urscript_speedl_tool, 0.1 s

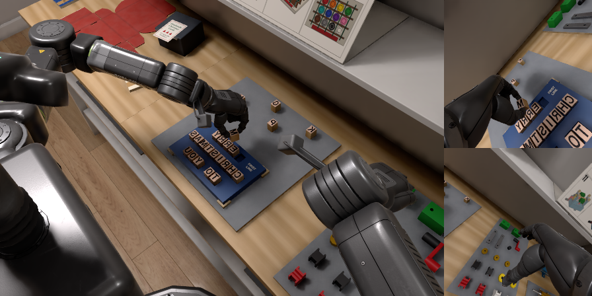R 166 580 301, 0 100 0, 78 0 63, 96, tips 15 -12 123, 21 106 124, 4 106 125, -13 107 122, -28 104 102. L -52 746 622, -1 100 0, -93 -1 -38, 8, tips 15 -29 124, 16 -62 126, 6 -44 63, -10 -41 57, -22 -41 51. Base. Camera 1612, -9 79 61, 99 11 0

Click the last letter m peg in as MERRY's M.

speedl(in_tool([-0.005, 0.001, 0.001, 0.00, 0.00, 0.00]), a=5) # right
rq_move(0) # right
set_thumb([0.000, 0.000, 0.000]) # right
set_index([0.000, 0.000, 0.000]) # right
set_middle([0.000, 0.000, 0.000]) # right
set_ring([0.000, 0.000, 0.000]) # right
set_little([0.000, 0.000, 0.000]) # right
speedl(in_tool([0.111, 0.029, 0.009, 0.04, 0.03, -0.80]), a=5) # left
rq_move(255) # left
set_thumb([0.000, 0.000, 0.000]) # left
set_index([0.000, 0.000, 0.000]) # left
set_middle([0.000, 0.000, 0.000]) # left
set_ring([0.000, 0.000, 0.000]) # left
set_little([0.000, 0.000, 0.000]) # left
set_base([0.000, 0.000, 0.00])
